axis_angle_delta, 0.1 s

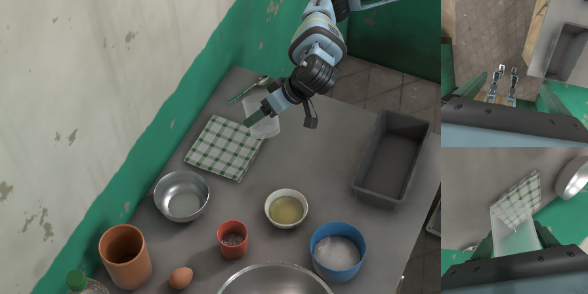R 550 -566 103, 23 -60 -77, 90 -17 40, 76. L 431 -33 279, 0 0 -100, 0 -100 0, 110. Camera 1504 -47 1501, -48 -33 -81, -46 88 -8

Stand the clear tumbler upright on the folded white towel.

right position: 1.0 -1.1 0.2; rotation: -0.64 0.33 0.70 9.3; gripper: 6.6
left position: 0.0 0.0 0.0
